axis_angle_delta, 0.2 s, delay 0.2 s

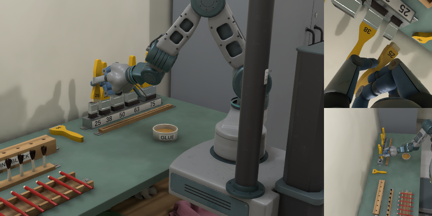R 641 -13 170, 94 5 -34, 3 97 24, 11, tips 0 -13 157, -15 0 128, 0 17 161, 23 0 97. Base. Camera -534 1012 615, 62 -72 -33, -75 -66 2

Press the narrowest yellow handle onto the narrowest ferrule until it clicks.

position: 3.1 -0.4 -0.6; rotation: -0.88 -0.38 0.28 14.9; gripper: 0.0; thumb: 0.0 0.8 -0.4; index: -0.3 0.0 -0.3; middle: 0.0 -1.3 -0.6; ring: 0.1 0.0 0.2
base: 0.0 0.0 0.0
